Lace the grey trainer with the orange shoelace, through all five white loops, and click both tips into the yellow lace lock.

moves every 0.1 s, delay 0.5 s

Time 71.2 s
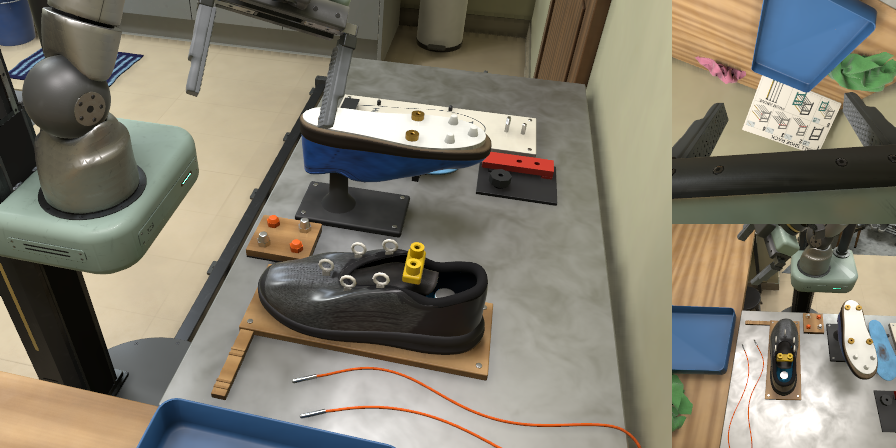C539 R485574377481574436594533511110e440530486

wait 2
R500499500500500498500
R500498500500501496500
R499496500500502493500e490496499
R499495500500503490500e484493497
R498495500500504488500e481492496
R498496499500505486500e479492494
R498498498502506484500e477491492
R499500496503507482500e476490488
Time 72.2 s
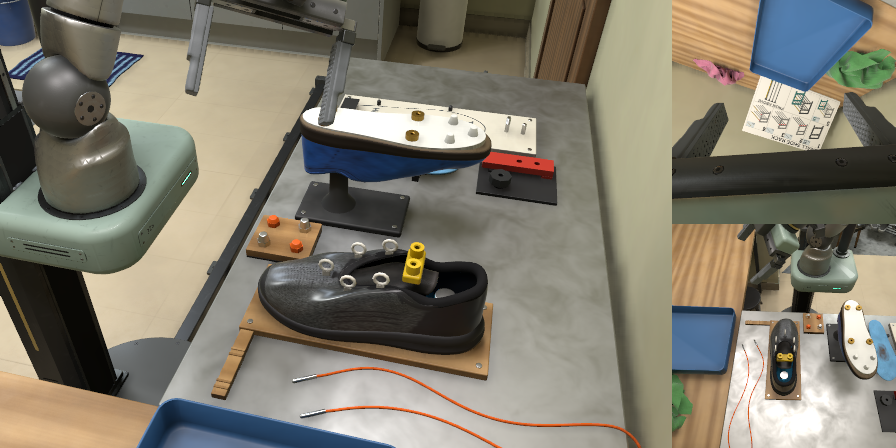C539 R485573377484575436595529510110e440530486

R500503495504508481500e475490485
R500506494506509481500e475491482
R501511493507510481500e477492478
R503516493509511481500e479493475
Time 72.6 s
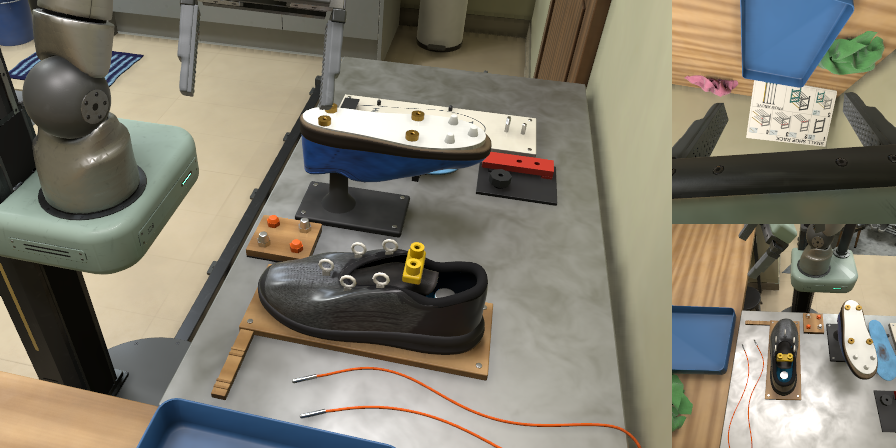C539 R484571377495577437599510503110e431527484

R505521493510512482500e482494472
R507526493511513483500e486495470
R509531494512513485500e491497469
R510534495513513487500e496498468
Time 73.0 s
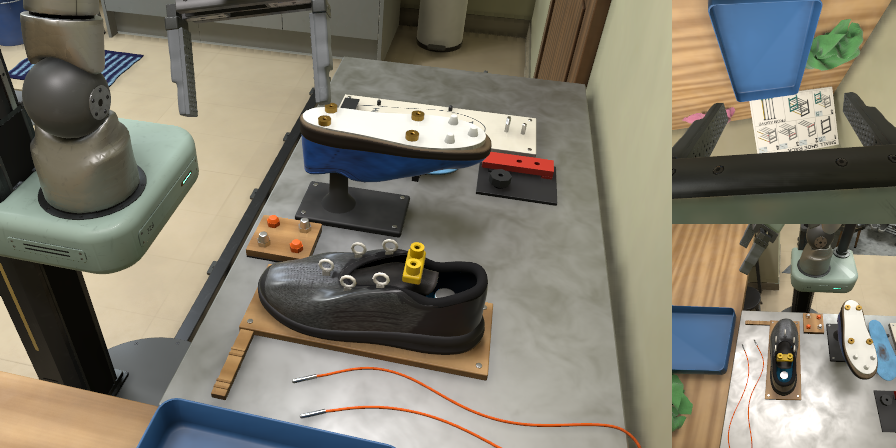C539 R484573374510581442598481490110e421523478

R511537497513513489500e500499469
R511539499513513491500
R510539501512513493500
R509539502511513494500e510503476
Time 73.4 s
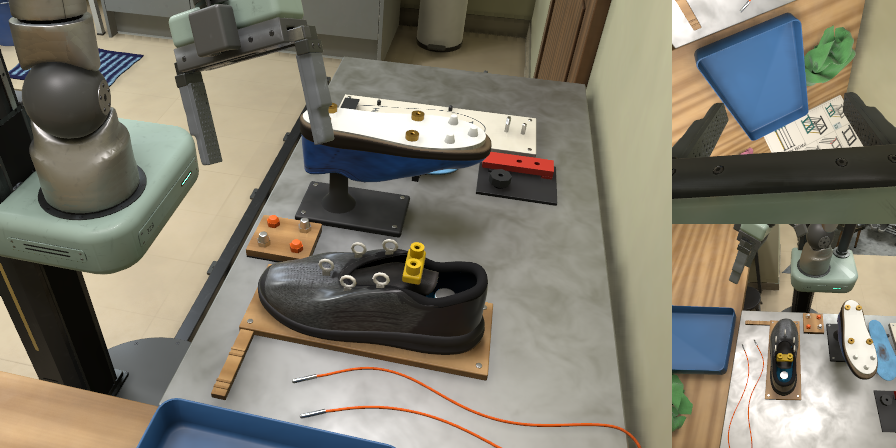C539 R486583371522585453585459467110e413520466

R509538505510512496500e512504480
R509536506509511497500e514504482
R506532505507510498500e513504485
R504527505506508499500e512504489
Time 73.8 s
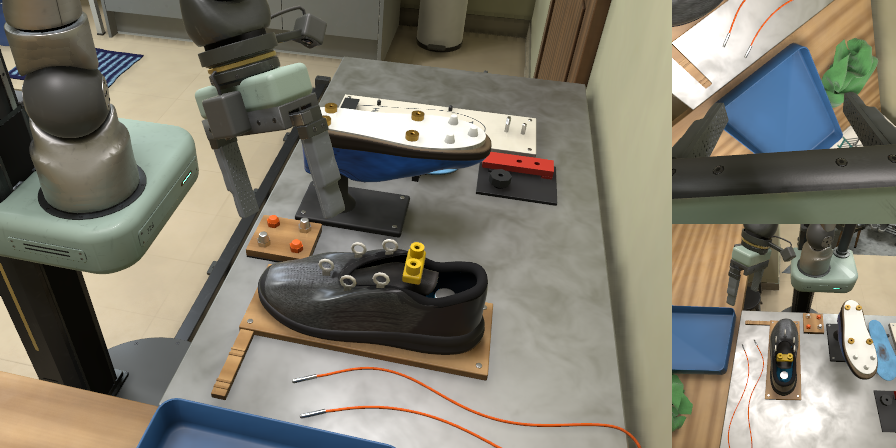C539 R491600370528589465569456443110e412520452

R504522505505507500500
R502517504504506500500
R501512503502504500500
R501507502501502500500
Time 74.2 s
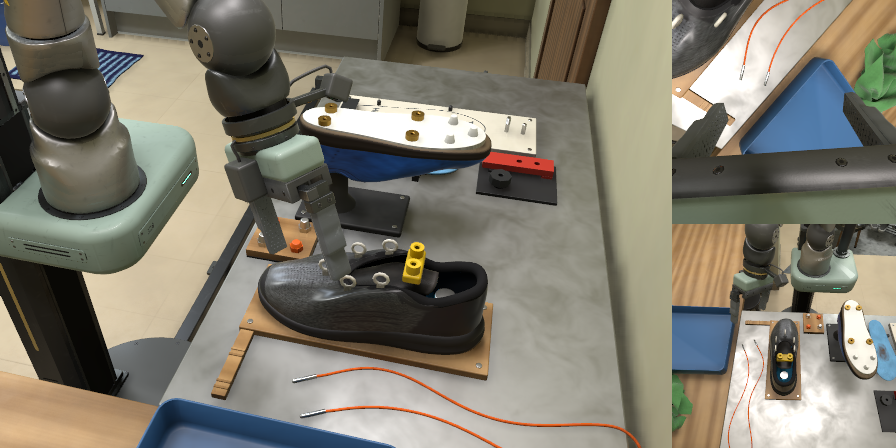C539 R495616372527592473555462425110e418521442

R501503501
hold
hold
R500504500502502502460
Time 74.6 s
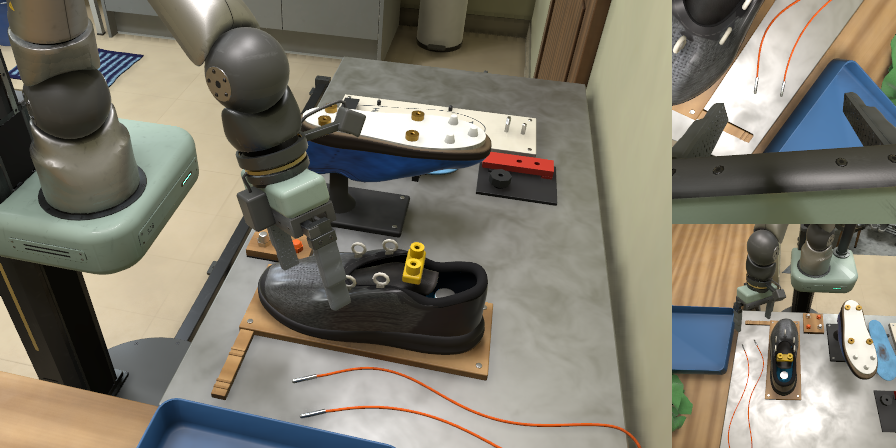C539 R496625374525594477546467418110e422523438

R500510499505505504460
R501518498508508506460
R502523498510511509460
R502528499513513511465
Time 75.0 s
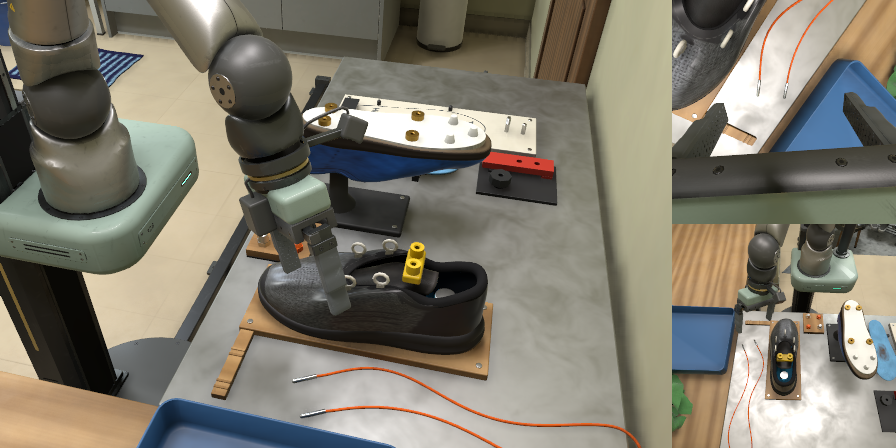C539 R496626374525594477545467417110e423523437

R502530499514513511500
R501530499510510508500
R501530499505506505500
R501529500502502502500
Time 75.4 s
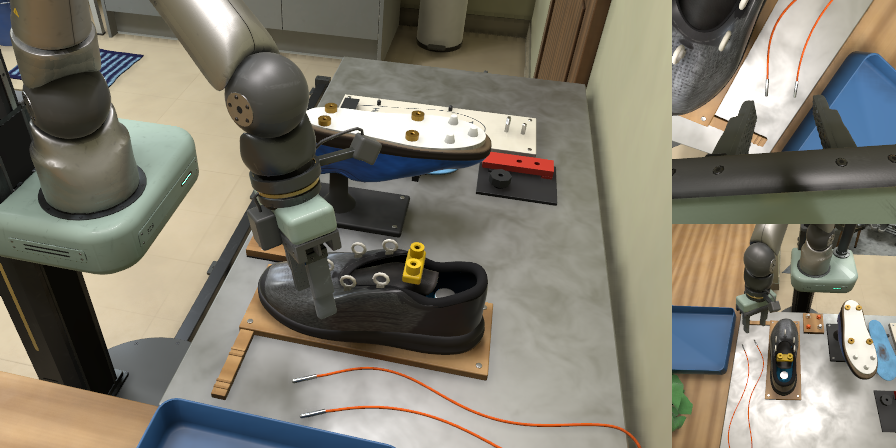C539 R496632374516597484539478411039e427525433

R501528500
R500522500
R500515500
R500508500
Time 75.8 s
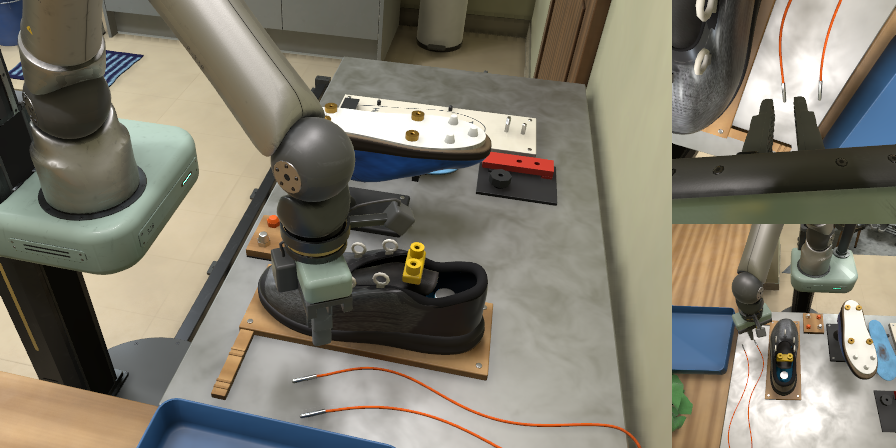C539 R497645373501600499525499403018e438533421

hold
hold
hold
R500504500
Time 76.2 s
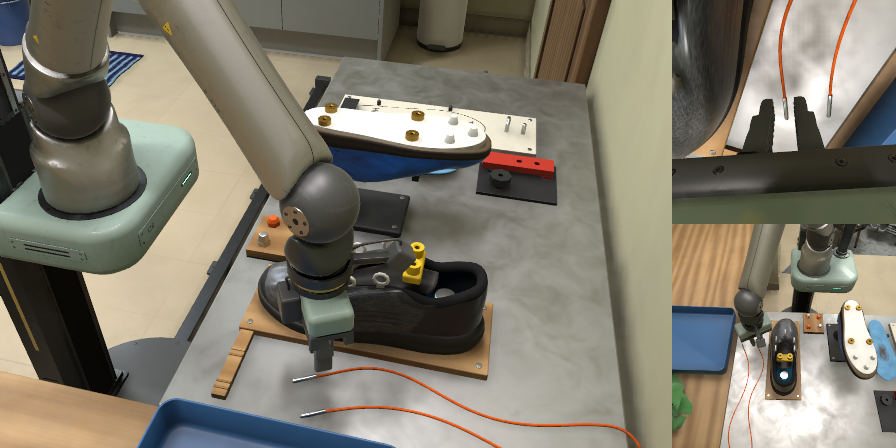C539 R498656373500600500525500403018e444538416

R500509500500501500500
R500512499
R500512499500501500500
R500510500
R500508501
R500505500
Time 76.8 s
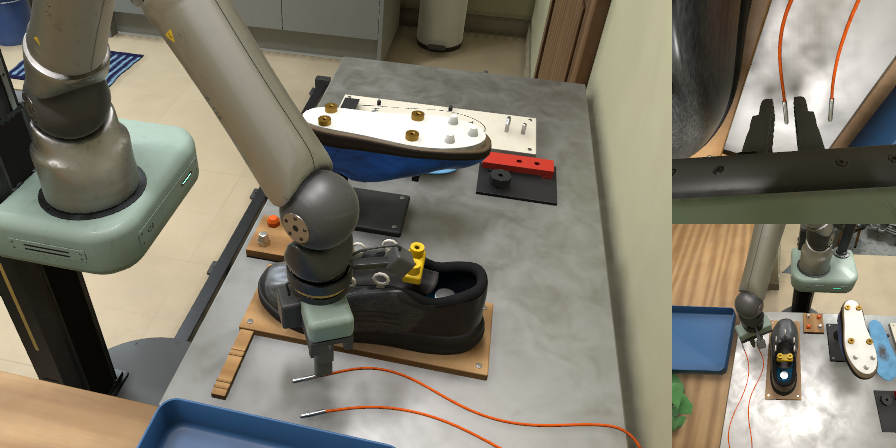C539 R498658373500600500525500403018e445539415

R501501500500500500482
hold
R500500500
hold
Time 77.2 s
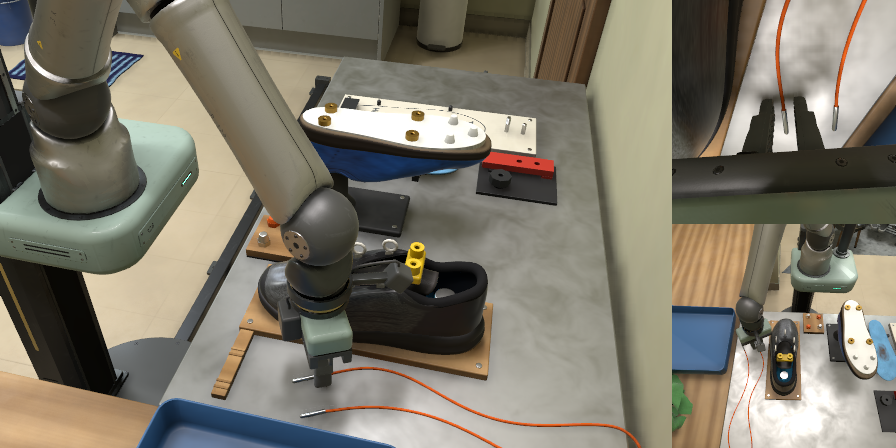C539 R498663373500600500523500403018e447541413

R500499500
R500494500
R500487500
R499477501
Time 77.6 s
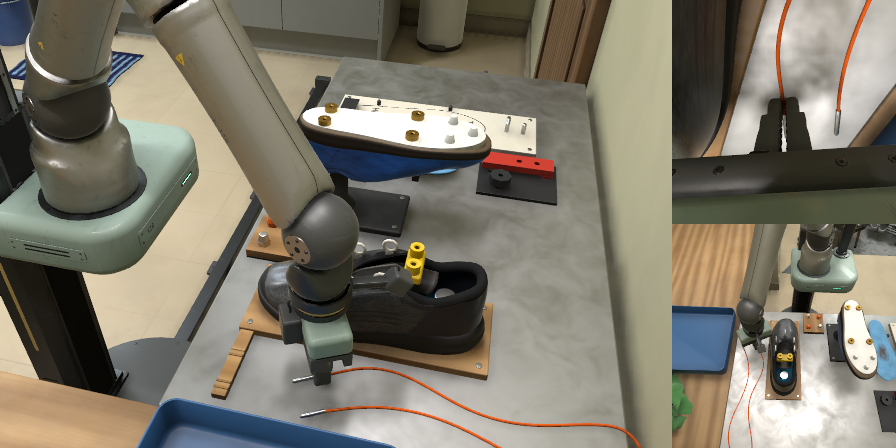C539 R498664373500600500523500403004e447541413

R499471502500501500500
R498475503502508498500
R498483503503517497500
R498490503504522497500
R500493504504524497500
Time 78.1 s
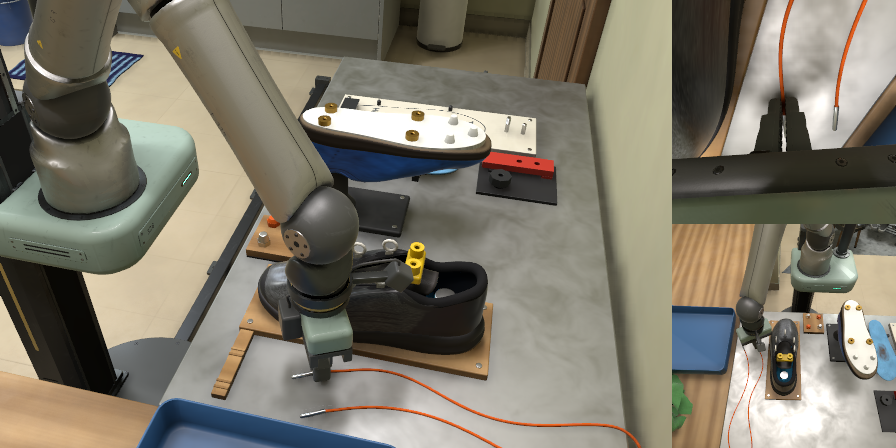C539 R498661373500600500523500403004e446540414

R500495503504525496500
R500494503504525496500
R499494503504525496500
R499494503504525496500
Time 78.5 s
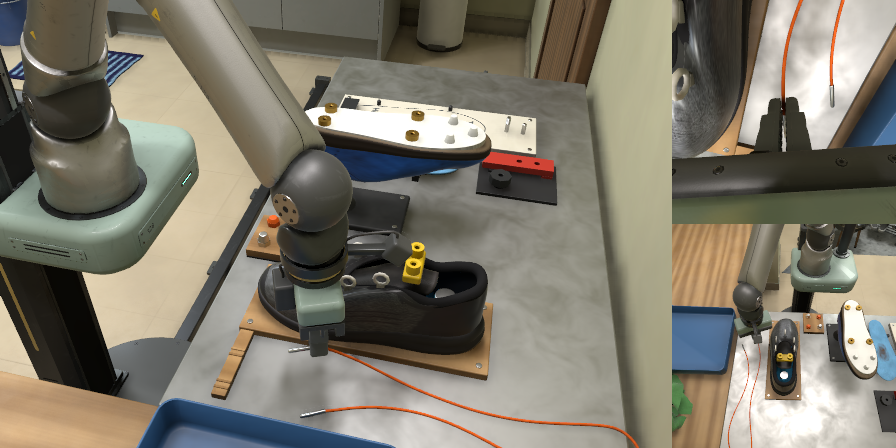C539 R497651374503600502510502401004e441535418

R499494502504525495500
R499494503504525496500
R499494503504525496500
R499494503504525496500
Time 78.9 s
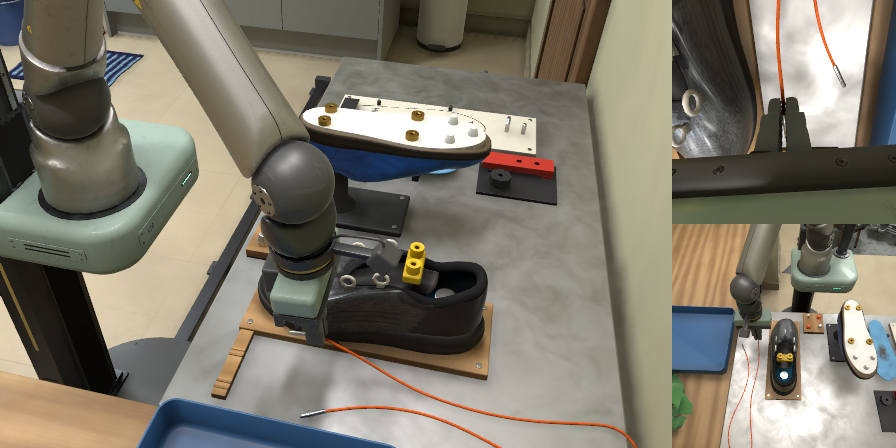C539 R497648376510599506473508404004e439533420

R499494502504525496500
R499494503504525496500
R499494503504525496500
R499495503504524496500
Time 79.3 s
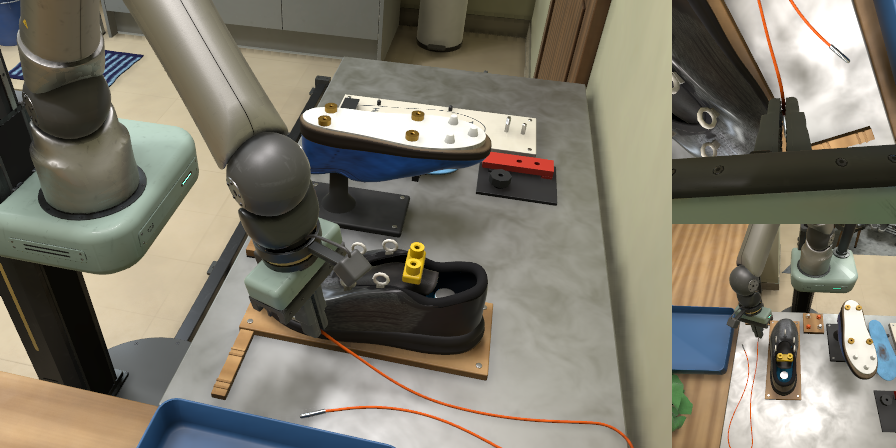C539 R496645377518598506440516422004e436531423

R499496502504525496500
R500496502504525496500
R500496503504525496500
R499497503504524496500
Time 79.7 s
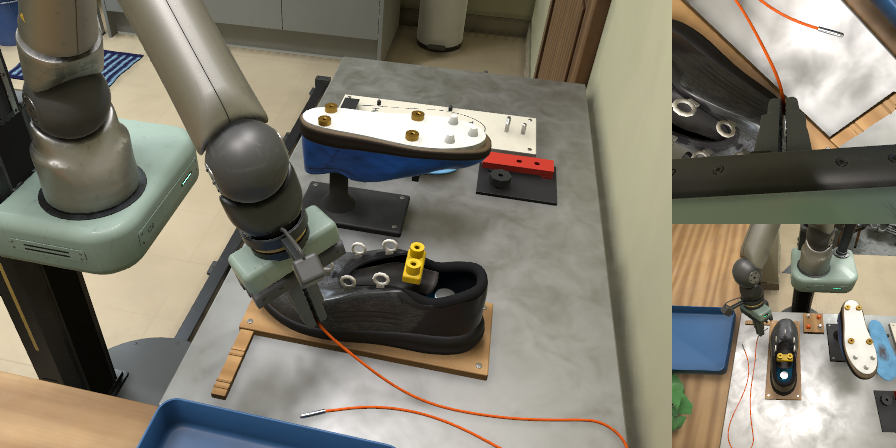C539 R496643378527596503416525452004e433528428

R499497504503521496500
R500498505503517497500
R501502513502509499500
R502507519
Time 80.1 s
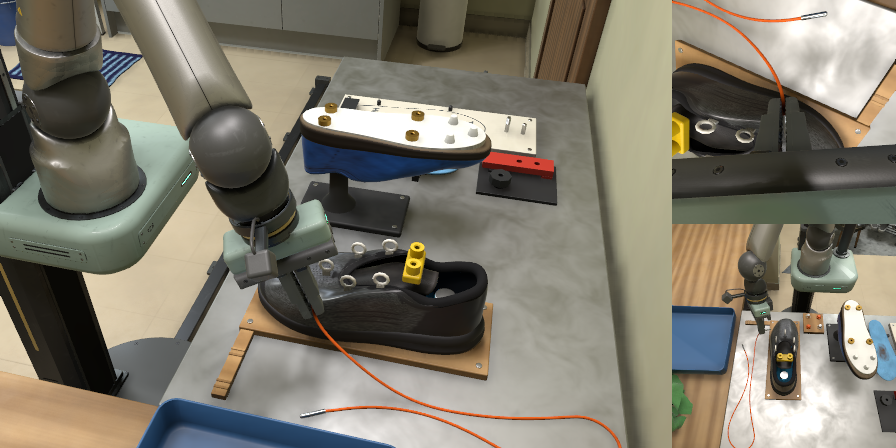C539 R496641379533594498406532488004e431526432

R503508518
R502507512500500500500
R502504506
hold
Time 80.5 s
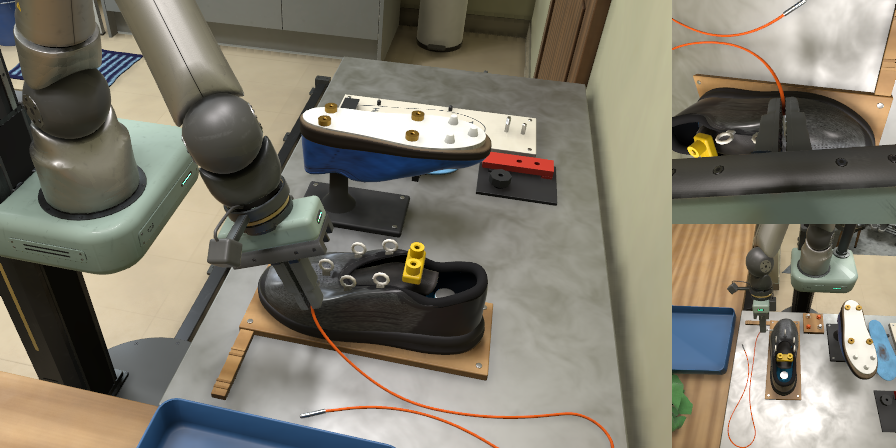C539 R495639381536593492409537517004e429525436

hold
hold
hold
hold
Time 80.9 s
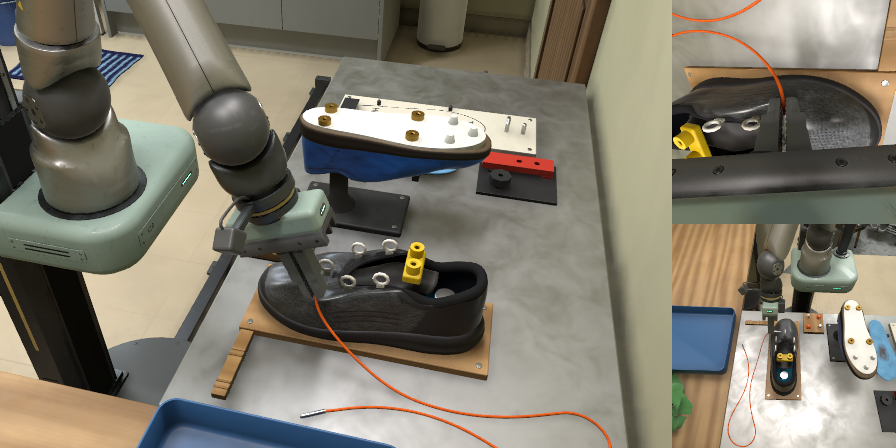C539 R496642388536593491410537522004e429524438

R501500504
R502500508
R503500511
R504500512
R503501511
R502502510
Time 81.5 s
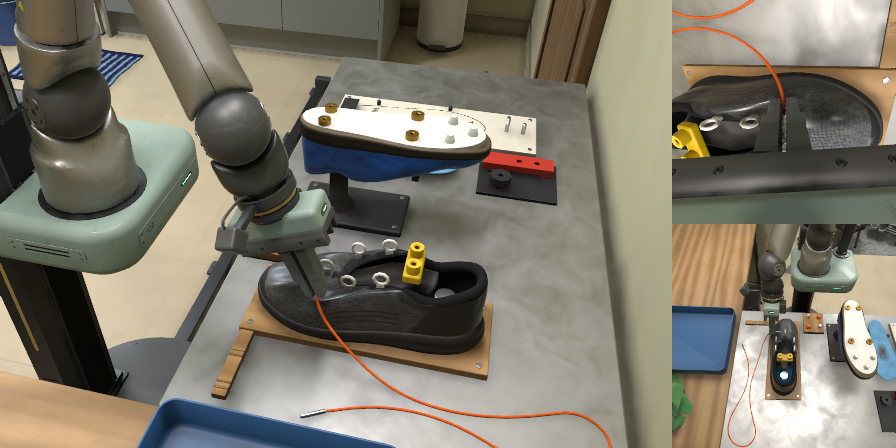C539 R497643388536593491410537522004e429524438

R502502509
R502502506
R501501503
R500500501500500500510
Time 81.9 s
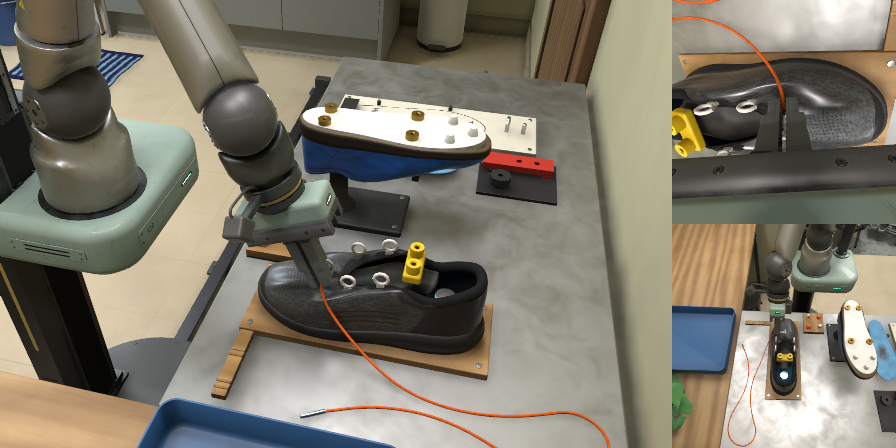C539 R498643393536593491410537522004e429524440

hold
hold
hold
hold
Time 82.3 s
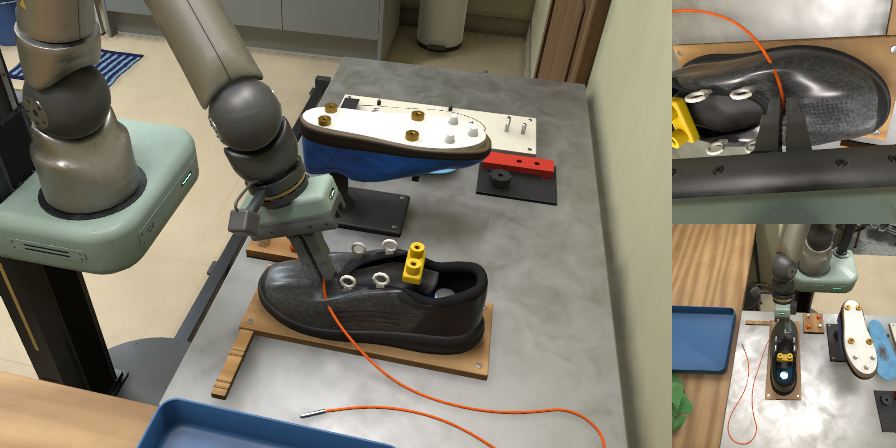C539 R499643396536593491410537522004e429524441

R499496500
R497492501
R496488505
R497488509500500500512
R500491516
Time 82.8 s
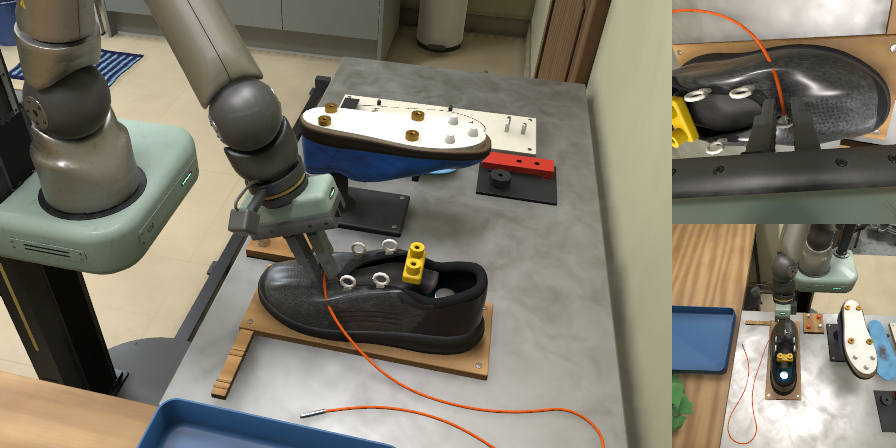C539 R499643397536593491410537522014e429524441

R502497518
R504504511
R504506504
R502505501
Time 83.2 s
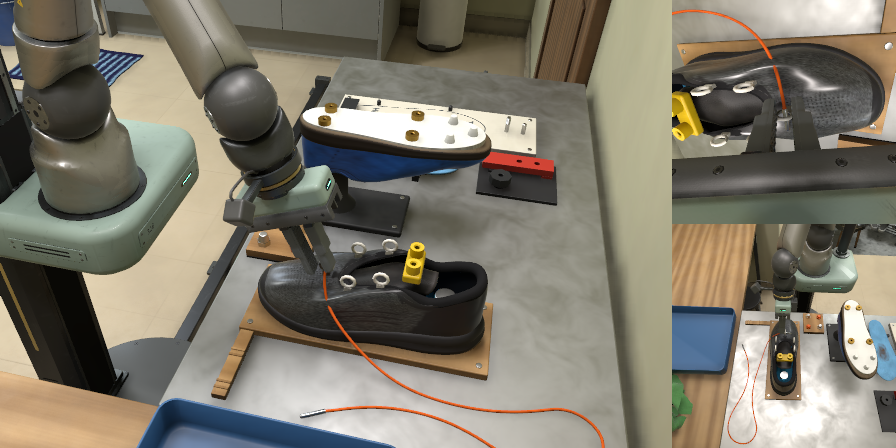C539 R498640397536593491410537522014e426523443

hold
hold
R500500499
R500501499
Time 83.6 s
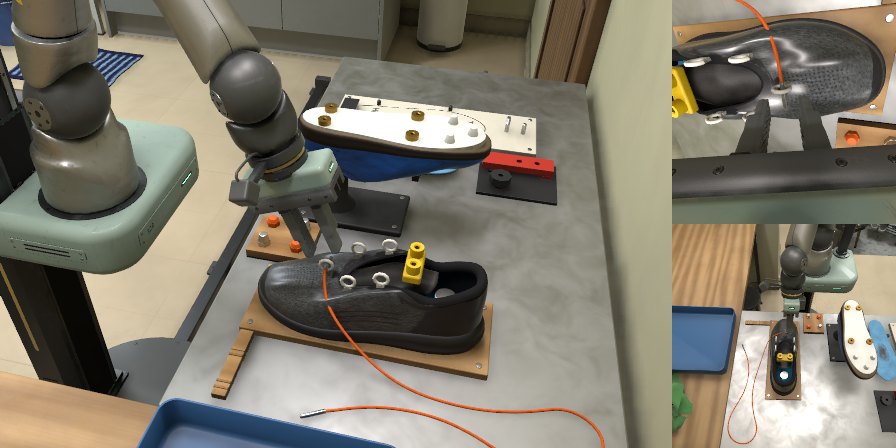C539 R499639403536593491410537522026e424522446

R501504499
R503506499
R504507499
R503507499
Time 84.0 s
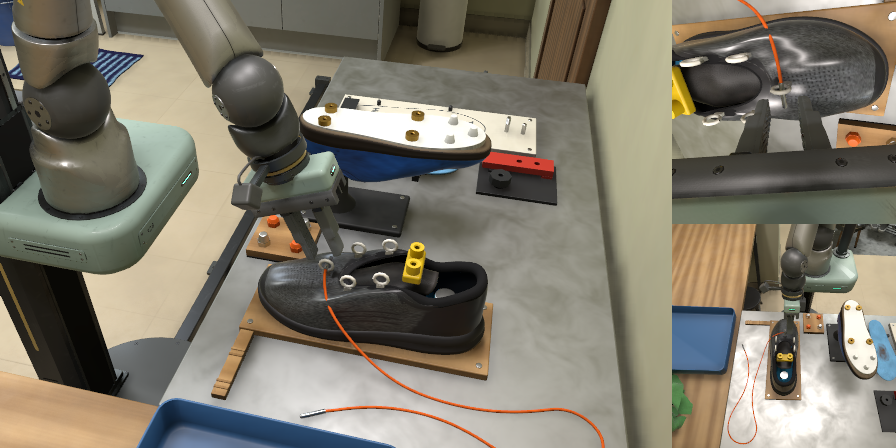C539 R499640403536593491410537522026e425522446

hold
hold
R500500500
R500501500500500500474
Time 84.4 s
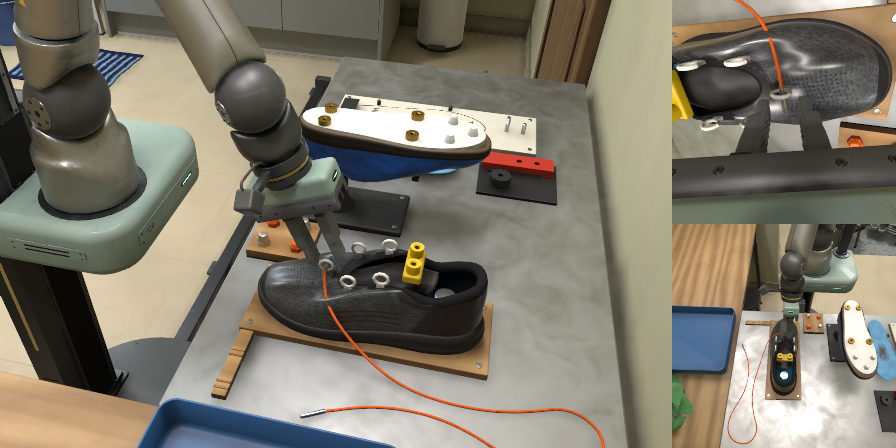C539 R500642403536593491410537522026e427523445

hold
hold
hold
R501499502
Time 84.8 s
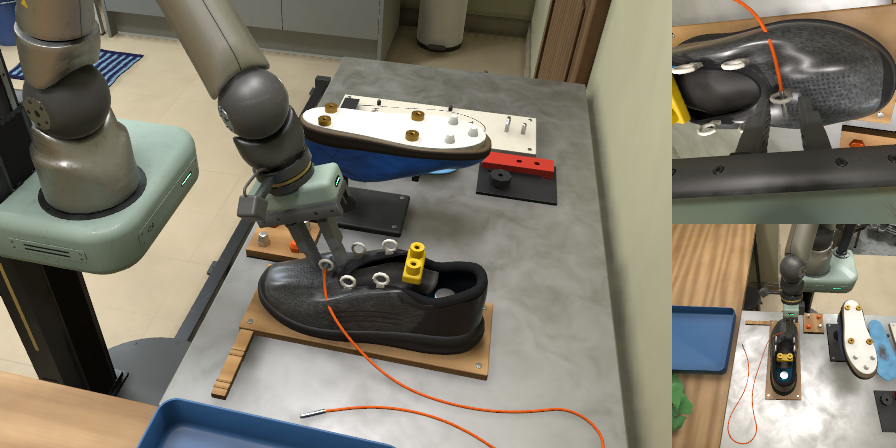C539 R500644403536593491410537522026e428523444

R502499506
R502500510
R502500512
R503500512
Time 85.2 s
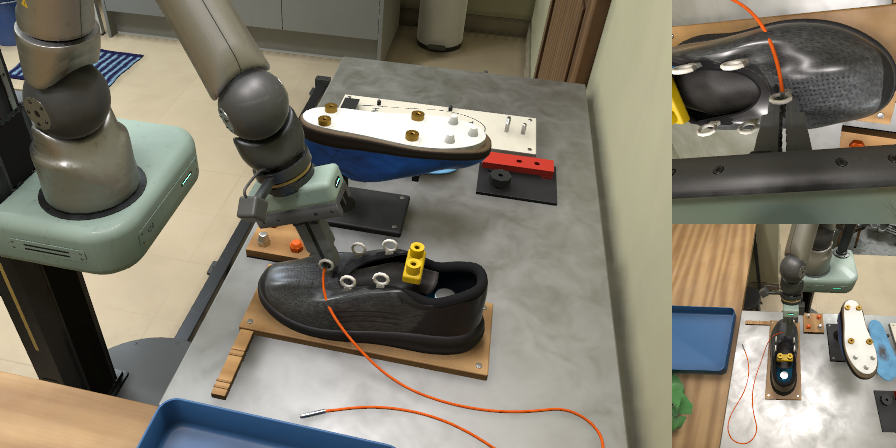C539 R500644403536593491410537522004e429523443

R503500510
R502500507
hold
R500500500500500500512
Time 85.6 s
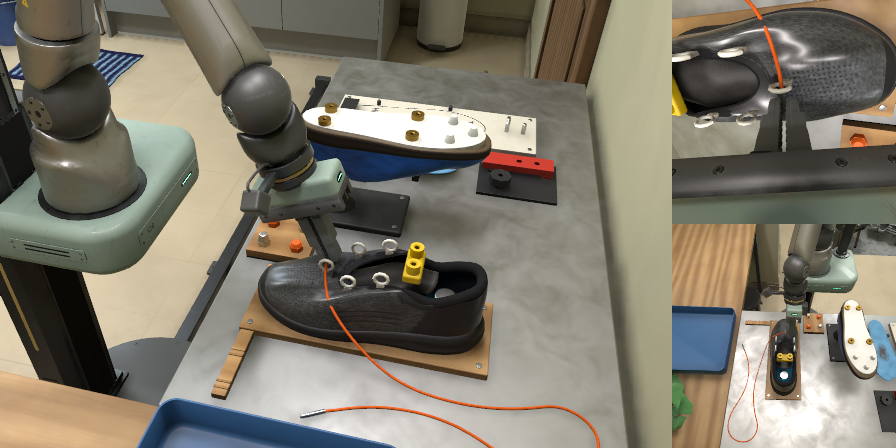C539 R501644406536593491410537522004e428523445

hold
hold
hold
R499500498498501500500
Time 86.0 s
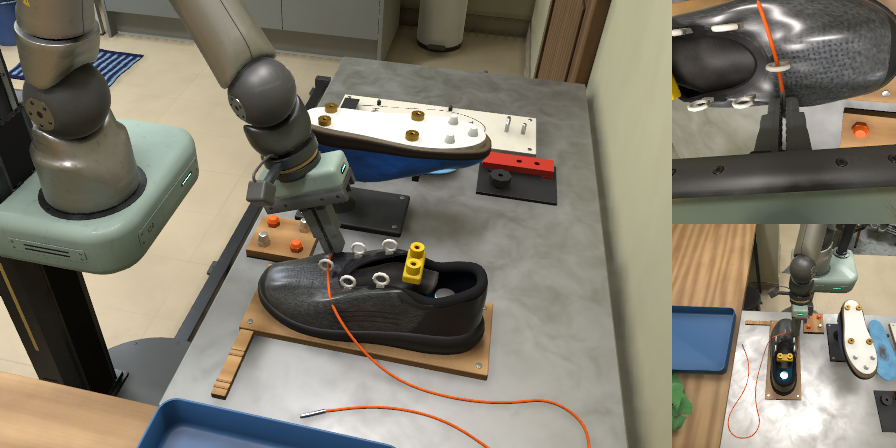C539 R502644410536593491410537522004e428523446

R498500495495502501500
R496499492492503502500
R494499488488505503500
R495498487488505503500
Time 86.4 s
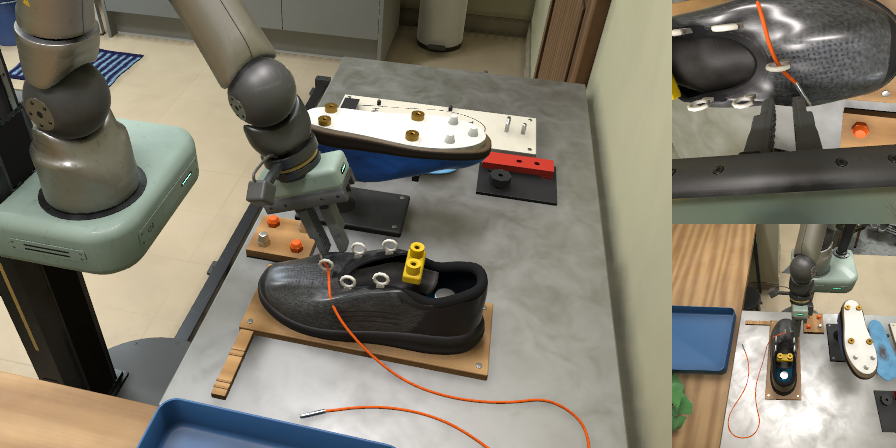C539 R502644409536593491410537522016e428523446

R497498490490504502500
R497499493493503501500
hold
R500500499
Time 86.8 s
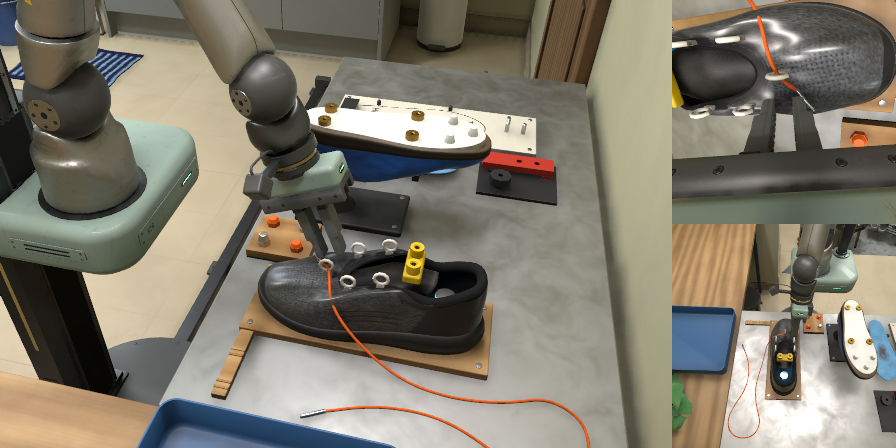C539 R501643407534592481410537522016e428523448

hold
hold
R500500500499498501500
R499500500497495501500
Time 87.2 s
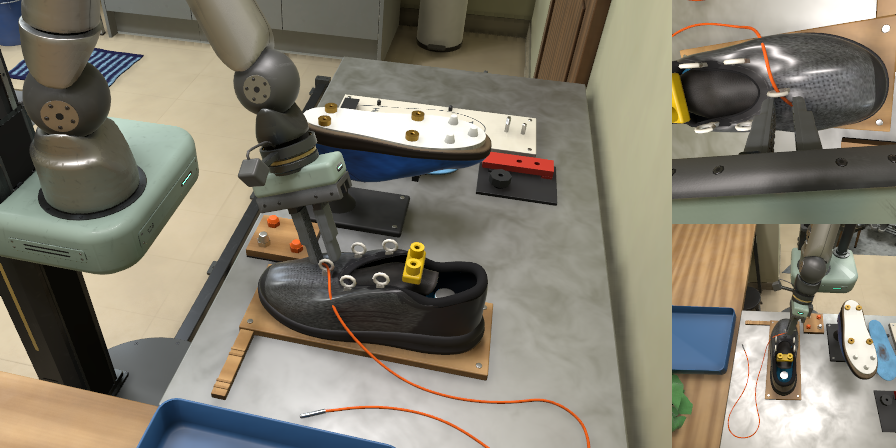C539 R499643403530590468410538522016e431523455

R498500500495491501500
R498500501494488501500
R497501501493485501500
R497501501491483502500
R497500501491484502500
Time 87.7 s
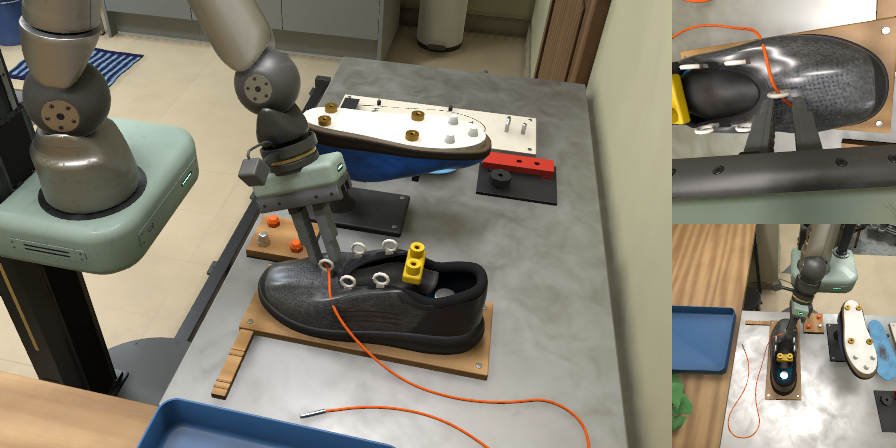C539 R499643403530590467410537521016e431523455

R498500501493487501500
R498501500495491501500
R499500500497494501500
hold
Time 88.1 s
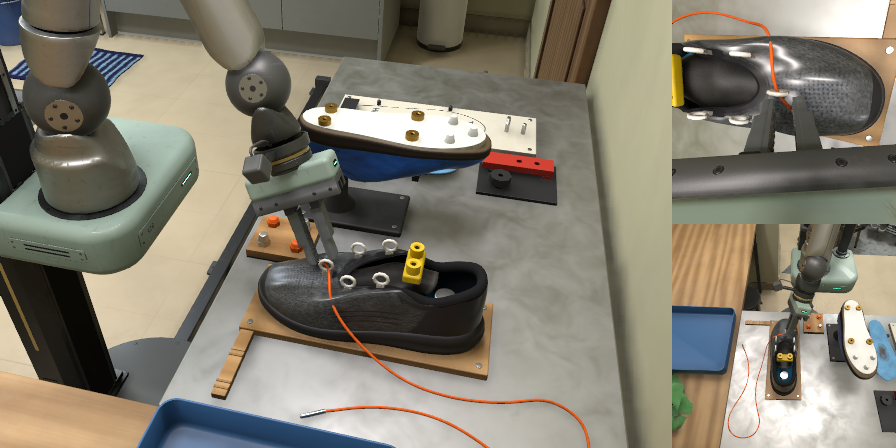C539 R498643403534587465407537501016e430523457

hold
hold
R500504500501500502500
R501506500503500503500
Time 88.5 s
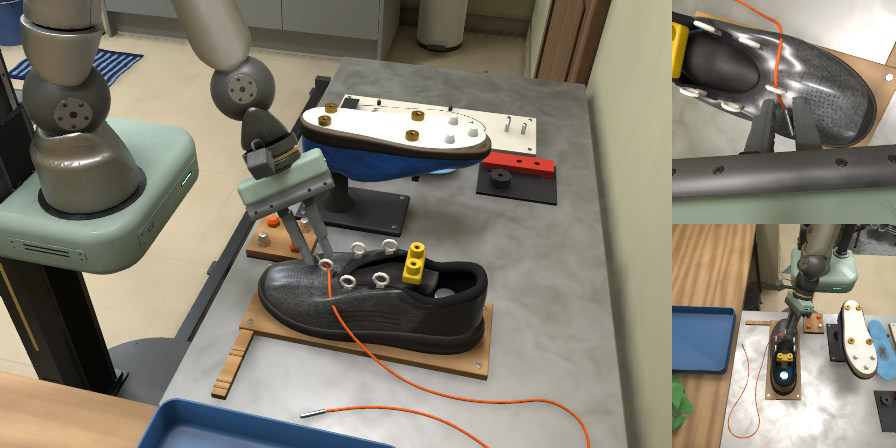C539 R497643403540584463408534479016e431523461

R502505498504500503500
R502504499504500504500
R502504500503500504500
hold
